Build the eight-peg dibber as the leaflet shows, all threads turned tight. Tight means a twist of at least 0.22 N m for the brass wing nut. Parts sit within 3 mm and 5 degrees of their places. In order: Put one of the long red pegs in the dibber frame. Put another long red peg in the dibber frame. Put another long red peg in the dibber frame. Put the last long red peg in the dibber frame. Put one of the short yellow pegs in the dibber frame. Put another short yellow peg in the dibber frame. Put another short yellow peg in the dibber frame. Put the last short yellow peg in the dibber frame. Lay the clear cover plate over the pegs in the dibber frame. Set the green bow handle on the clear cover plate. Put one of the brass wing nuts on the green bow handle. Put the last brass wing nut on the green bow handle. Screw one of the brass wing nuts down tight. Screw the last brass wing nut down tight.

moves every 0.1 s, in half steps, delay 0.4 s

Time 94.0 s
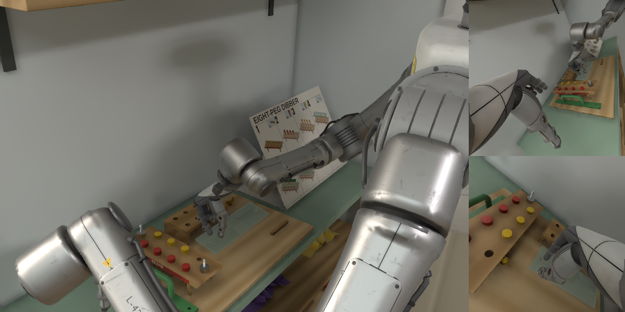C526 R491671494517598487423521560009t516533634i516568636m507547580r489544571e580621531 L449633410506593535511534407104t509510633i525388635m507387635r489387631e513617318

R501528502501500502500
R503522503
R504514501
R504508499
Ri500501500
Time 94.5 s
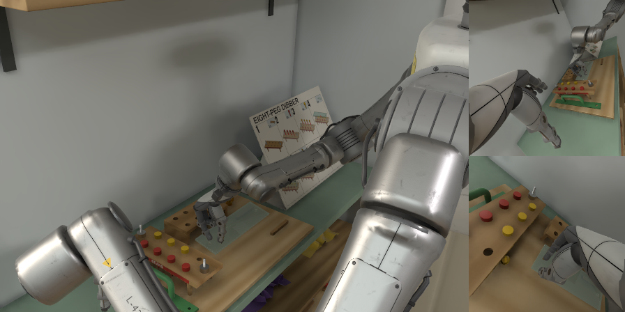C526 R491676494517598487423521560009t516533634i516568636m507547580r489544571e581622529 L449633410506593535511534407104t509510633i525388635m507387635r489387631e513617318

hold
R509504498i500502500
R516504494
R525504490
R532504487i499502501
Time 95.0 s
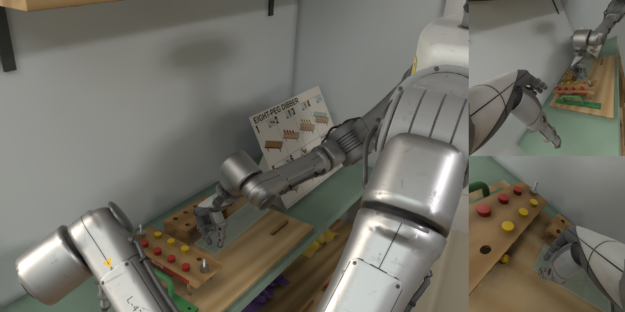C526 R491679494516598488423520560008t516533634i517567635m507547580r489544571e581623528 L449633410506593535511534407104t509510633i525388635m507387635r489387631e513617318

R534504486
R536504486e518504504
R536504486499500498500
R534506486
R535506484
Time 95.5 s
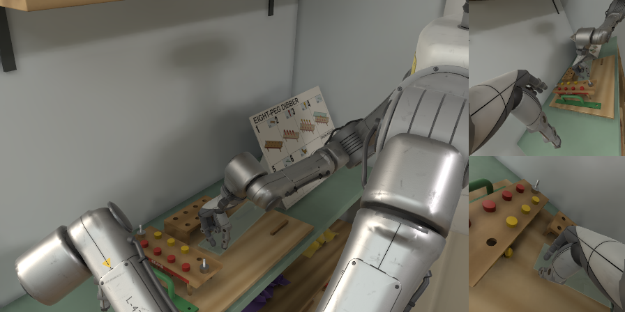C526 R495679492515598488423519560009t516533634i516569635m507547580r489544571e585625528 L449633410506593535511534407104t509510633i525388635m507387635r489387631e513617318

R537506484
R539506485
R539506485i500499500
R537506484
R537506484
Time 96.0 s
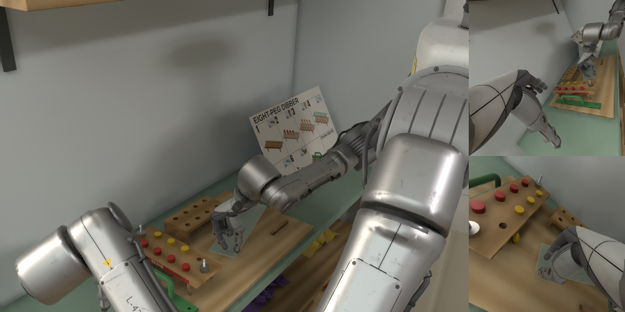C526 R503679488515598488423520560009t516533634i516570636m507547580r489544571e590626528 L449633410506593535511534407104t509510633i525388635m507387635r489387631e513617318

R536506486e516504500
R534504486e514502501
R526504488
R520504493
R514504495
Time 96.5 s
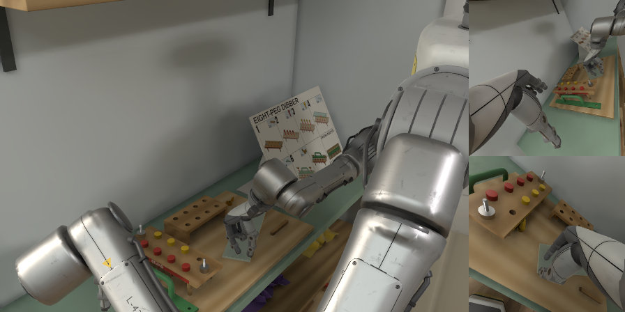C526 R512679484516598488423520560008t516533634i516568635m507547580r489544571e596628528 L449633410506593535511534407104t509510633i525388635m507387635r489387631e513617318

R509504498
Ri500499500
hold
R506502499
R506496499
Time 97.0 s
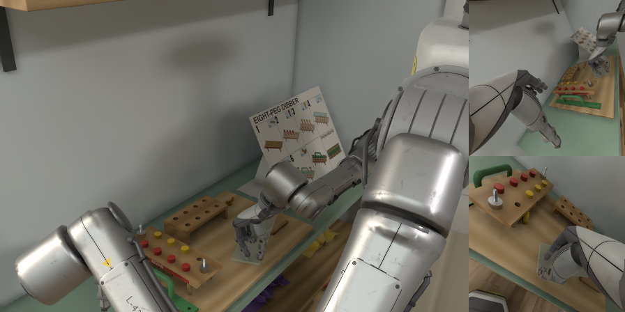C526 R516679482516598488423520560009t516533634i516569636m507547580r489544571e598629528 L449633410506593535511534407104t509510633i525388635m507387635r489387631e513617318

R502490499498500500500t500499501
R494482501492502506500i500500499
R484480500488502516500t500499500i500501500
R477486503482502524500
R472496504478504530500
R468498503476504531500
